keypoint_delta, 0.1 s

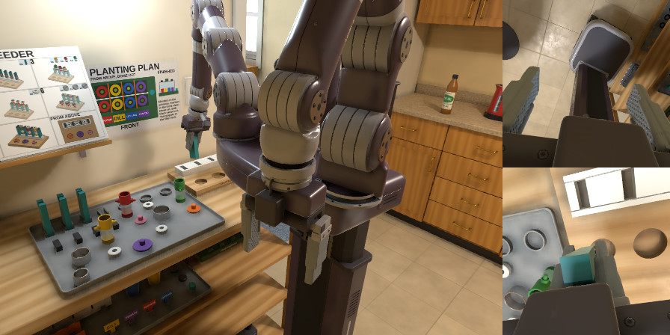R -212 497 1240, -20 98 7, 75 11 65, 19. L 51 323 397, 1 100 0, -79 0 61, 94. Base. Camera 1538, 1 42 91, 100 -3 0

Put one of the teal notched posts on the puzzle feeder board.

R544508537501497530471493504 L501500501 B500500500
